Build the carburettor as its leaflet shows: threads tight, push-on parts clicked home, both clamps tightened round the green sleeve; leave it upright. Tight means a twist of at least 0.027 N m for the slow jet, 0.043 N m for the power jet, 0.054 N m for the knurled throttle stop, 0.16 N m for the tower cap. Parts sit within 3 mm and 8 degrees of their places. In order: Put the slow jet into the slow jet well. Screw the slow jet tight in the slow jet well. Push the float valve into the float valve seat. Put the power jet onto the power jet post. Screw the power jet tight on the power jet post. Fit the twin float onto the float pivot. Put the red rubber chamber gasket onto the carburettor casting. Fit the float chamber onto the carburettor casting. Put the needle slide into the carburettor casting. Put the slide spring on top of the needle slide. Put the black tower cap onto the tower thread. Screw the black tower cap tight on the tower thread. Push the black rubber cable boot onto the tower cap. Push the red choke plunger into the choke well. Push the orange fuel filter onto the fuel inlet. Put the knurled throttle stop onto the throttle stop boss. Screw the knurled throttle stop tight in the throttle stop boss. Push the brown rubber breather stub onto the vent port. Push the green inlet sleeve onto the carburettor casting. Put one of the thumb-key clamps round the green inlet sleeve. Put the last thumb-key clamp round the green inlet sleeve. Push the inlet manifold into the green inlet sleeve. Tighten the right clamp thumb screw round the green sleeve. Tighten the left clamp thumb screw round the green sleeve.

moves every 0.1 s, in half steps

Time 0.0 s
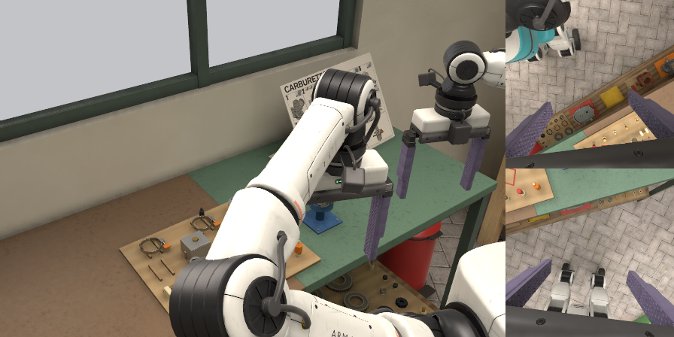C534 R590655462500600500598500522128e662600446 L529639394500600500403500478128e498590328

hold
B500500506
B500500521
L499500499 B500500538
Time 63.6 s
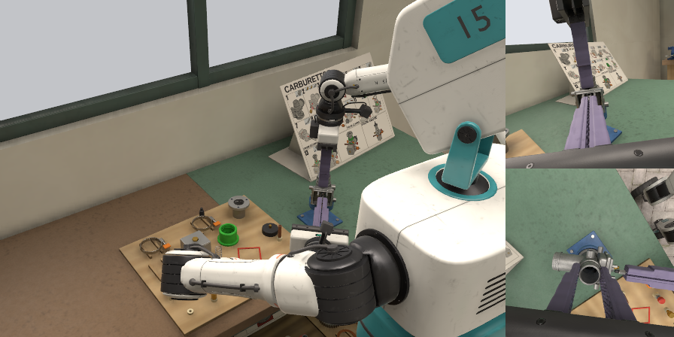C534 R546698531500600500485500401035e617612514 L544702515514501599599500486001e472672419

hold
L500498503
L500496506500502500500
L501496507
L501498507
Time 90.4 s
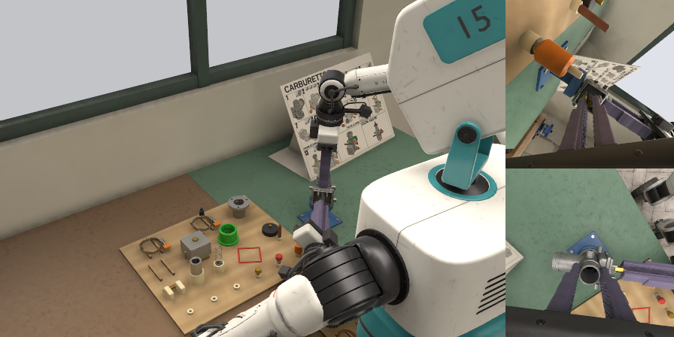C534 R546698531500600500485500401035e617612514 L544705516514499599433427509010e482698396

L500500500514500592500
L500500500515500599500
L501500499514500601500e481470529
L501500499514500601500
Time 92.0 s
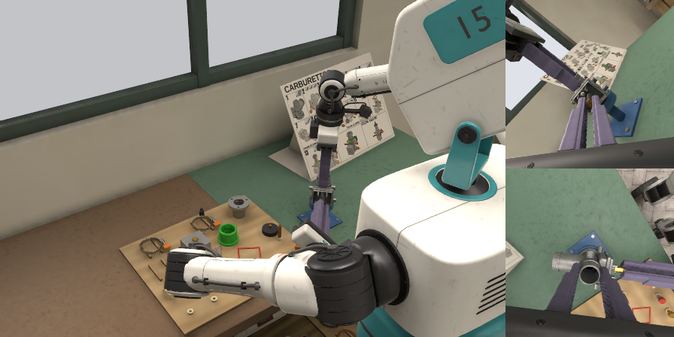C534 R546698531500600500485500401035e617612514 L544705516515499599565575491010e473671422

L499502501514498601500
L500502500514498601500e509464536
L500502500514498598500
L500500500511500581500
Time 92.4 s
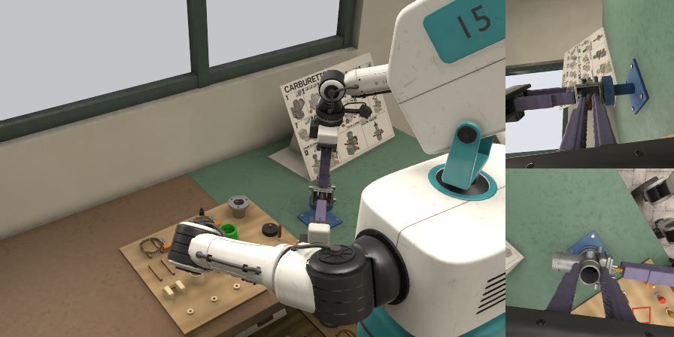C534 R546698531500600500485500401035e617612514 L544705516514499599495600502010e475664430

L499500501509500561510
L499500501505500534505
hold
L500500500
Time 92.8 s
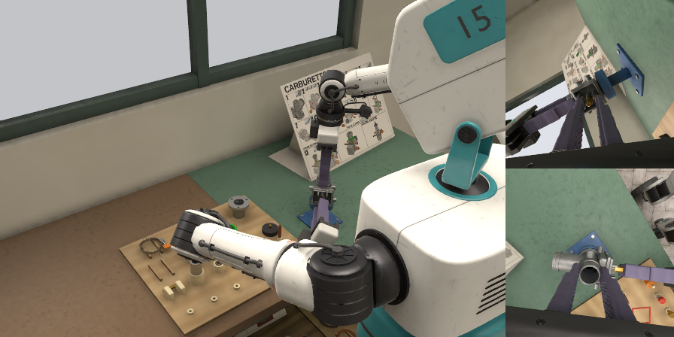C534 R546698532500600500485500401035e617612514 L544705516515499599466594506020e476661433

hold
hold
hold
hold
L500500500496500476500
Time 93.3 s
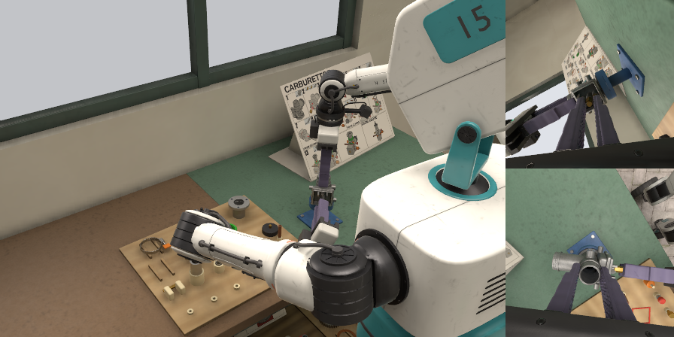C534 R546698532500600500485500401035e617612514 L544705516515499599469595506015e476661433

L500500500493500449500e493512487
L500500500489500425500
L501500499486500408500
L499500499485500401500
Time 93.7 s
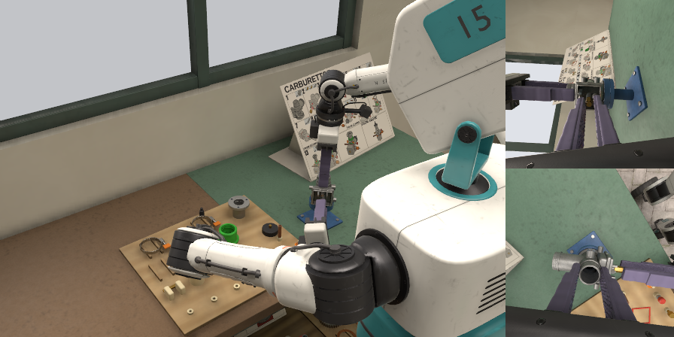C534 R546698532500600500485500401035e617612514 L544705516514499599520598498015e474666427

L500500500485502401500
L500498500486502399500e494532467
L500498500486500399500
L500500500486500399500
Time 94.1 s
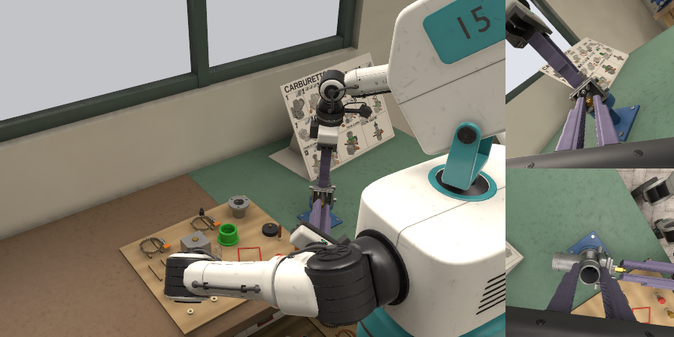C534 R546698532500600500485500401035e617612514 L544705516514500599582556488015e473674420

L501500499485500398500e501530469
L499500499485500398500
L500500500486502399500
L500500500485502401500e505528470
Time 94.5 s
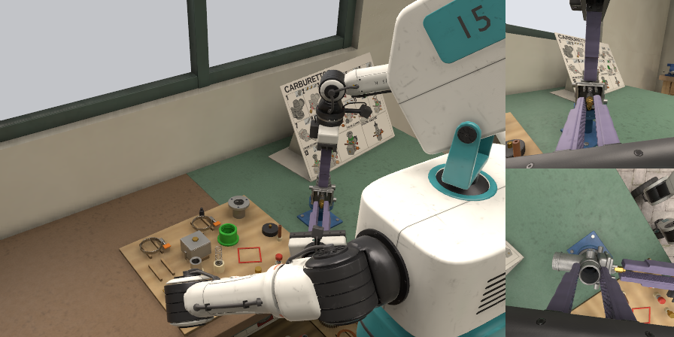C534 R546698532500600500485500401035e617612514 L544706516515499599595471486015e474681412

L499500499485500401500
L501500499485500398500e509528475
L501500499485500398500
L500498500486500399500
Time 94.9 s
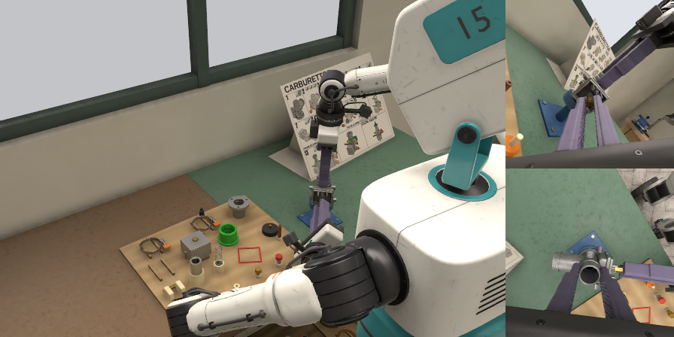C534 R546698532500600500485500401035e617612514 L544705516514499599546412493015e475687406

L500500500486500399500
L500500500484500399500e513524473
L500500500484500399500
L499500499486500399500e518526472
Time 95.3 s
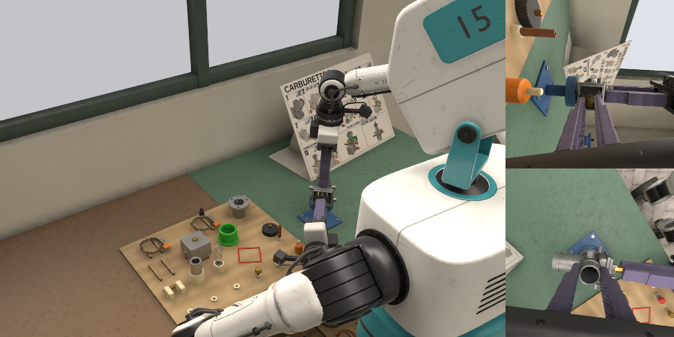C534 R546698532500600500485500401035e617612514 L544705516514500599471404504015e479694400

L500500497486500402500
L501500499487500418500
L500500500491500439500
L500500500496500467500
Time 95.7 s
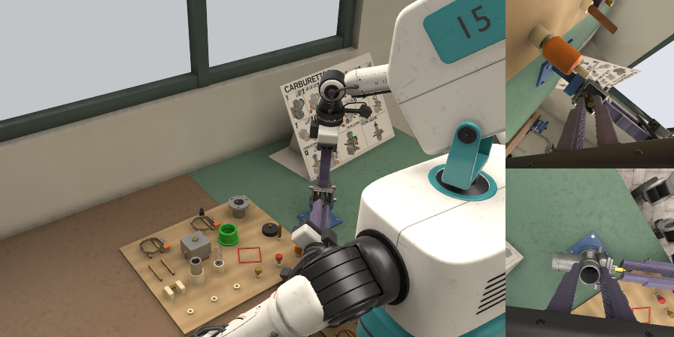C534 R546698532500600500485500401035e617612514 L544705516514499599425435510015e483699395

hold
hold
L500498500500500500485
hold
hold
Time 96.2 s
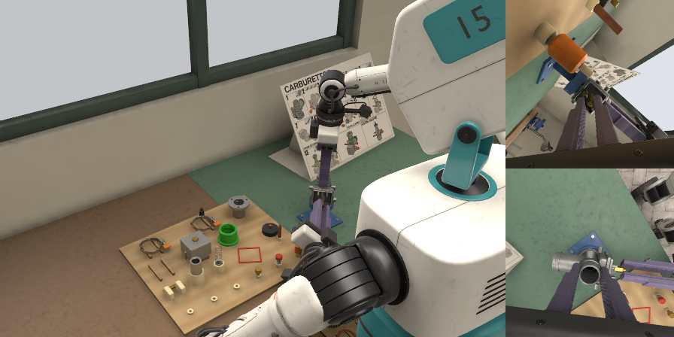C534 R546698532500600500485500401035e617612514 L544705516514499599424436511015e484699394

hold
L500500500501500504500
L500500500504500524500
L500500500508500548500e484482518
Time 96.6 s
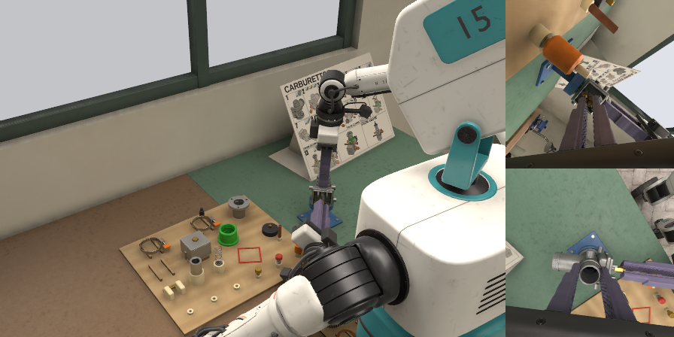C534 R546698532500600500485500401035e617612514 L544705516514499599429430510010e483699395

L500500500510500574500
L500500500514500592500
L500500500515500599500
L500502500515500602500e481470532
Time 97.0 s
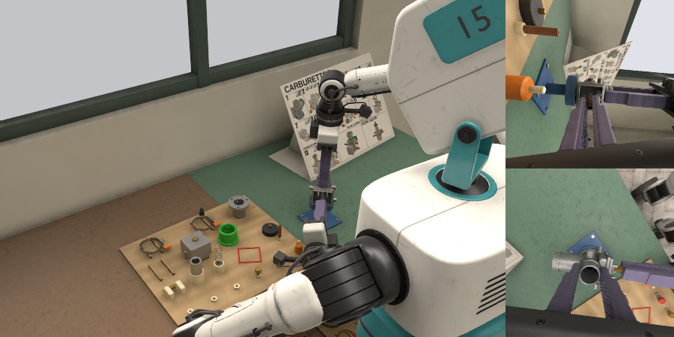C534 R546698531500600500485500401035e617612514 L544705516514499599487401501010e479693400

L500502500515500602500
L500502500516500601500
L500500500515500599500e488470531
L499500501514498601500
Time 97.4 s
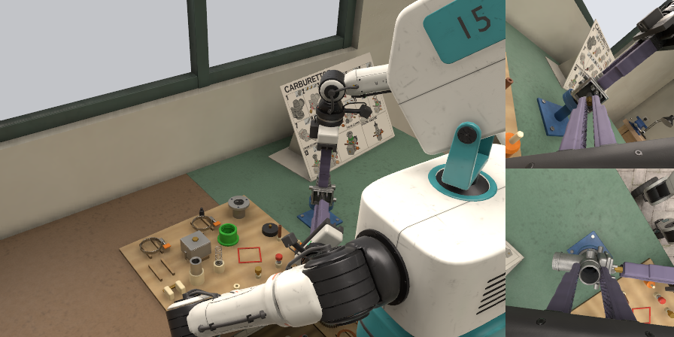C534 R546698531500600500485500401035e617612514 L544705516515499599560420490010e475687407

L500500503515500602500
L500500500515500602500
L500500500515500599500e494468534
L501500501515500599500
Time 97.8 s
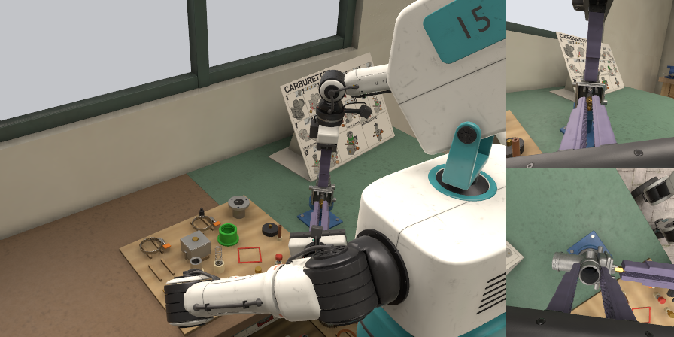C534 R546698531500600500485500401035e617612514 L544705516514499599596477486010e473680414

L501500501515500602500
L500500500515500602500
L500500500514500601500e502466534
L500500500515500599500
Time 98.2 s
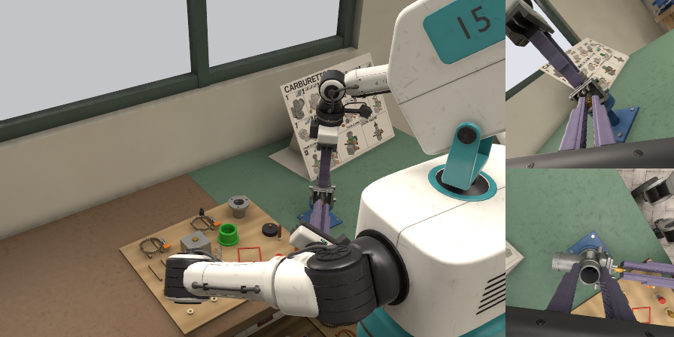C534 R546698531500600500485500401035e617612514 L544705516514500599579561489010e473673421

L501500501516500601500
L501500501515500602500e509462538
L501500501514498601500
L500500500514500598500
